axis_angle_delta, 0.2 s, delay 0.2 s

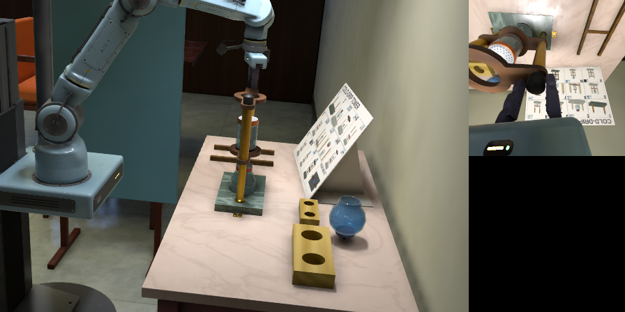R 577 128 316, -1 0 -100, -28 96 0, 36. Camera 671 -1547 702, -7 94 -35, 99 10 7

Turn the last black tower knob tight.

position: -1.0 -0.8 0.0; rotation: 0.01 0.01 1.00 48.6
